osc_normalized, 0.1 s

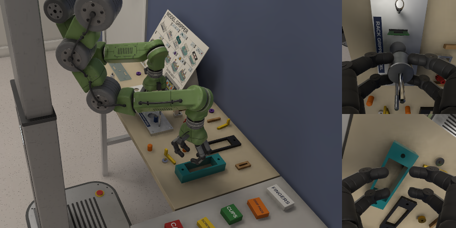R 340 -368 86, 0 0 -100, -51 86 0, 28, tips 18 -21 131, 18 22 131, -18 22 131, -18 -22 131. L 349 -23 72, 1 -1 -100, 100 0 1, 18, tips 19 19 129, 18 -15 131, -18 -14 130, -18 17 131. Base. Camera -224 -1238 1050, 38 70 -60, 90 -42 8

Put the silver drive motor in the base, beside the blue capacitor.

[0.002, -0.001, -0.001, 0.000, 0.000, 0.000, 0.56, 0.000, 0.000, 0.000, 0.000, 0.000, 0.000, 0.000, 0.000, 0.000, 0.000, 0.000, 0.000, -0.001, -0.001, -0.035, 0.000, 0.000, 0.000, 0.94, 0.000, 0.000, 0.000, 0.000, 0.000, 0.000, 0.000, 0.000, 0.000, 0.000, 0.000, 0.000, 0.000, 0.000, 0.000]
